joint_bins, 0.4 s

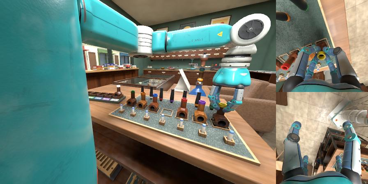R joints 89 83 -52 121 118 -105 -26, 341 -299 1128, 0 0 -100, 0 100 1, 126, tips 0 -73 123, 72 0 123, 0 72 123, -72 0 123. L joints 79 44 -68 87 -93 91 21, 513 170 931, 0 -1 -100, 80 -60 0, 14, tips 0 12 123, 14 0 123, 0 -15 123, -14 0 123. Torso joints 426. Base. Head 58 16. Camera 126 79 1065, 50 82 -28, 85 -53 0

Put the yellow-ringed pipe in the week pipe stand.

128 128 128 128 128 128 128 255 128 128 128 128 128 128 128 128 128 128 128 128 146 132 136 126 143 147 130 0 128 128 128 128 128 128 128 128 128 128 128 128 128 128 128 128 128 128
